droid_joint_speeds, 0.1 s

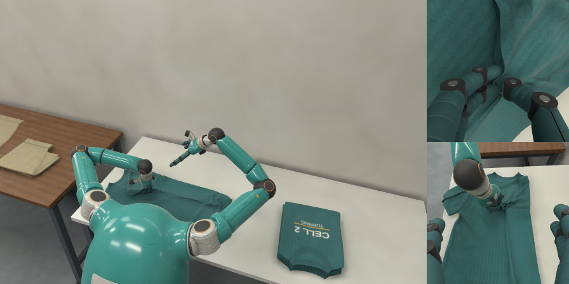R joints 109 59 -42 106 115 -70 77, 455 26 332, 1 77 -64, 100 0 1, 126, tips 0 -75 146, 12 74 146, -12 74 147. L joints 103 74 -79 131 -108 89 119, 451 223 43, 26 19 -95, 76 56 32, 0, tips 0 5 146, 12 -3 147, -12 -4 147. Torso joints 389. Base. Camera -663 -497 1319, 76 24 -60, 32 -95 2

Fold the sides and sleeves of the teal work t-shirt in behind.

[0.00, 0.00, 0.00, 0.00, 0.00, 0.00, 0.00, 0.00, 0.000, 0.000, 0.000, 0.000, 0.000, 0.000, 0.000, 0.000, 0.000, -0.02, -0.20, -0.14, 0.17, -0.42, 0.26, 0.33, 1.00, 0.000, 0.000, 0.000, 0.000, 0.000, 0.000, 0.000, 0.000, 0.000, 0.000, 0.000, 0.000, 0.00]
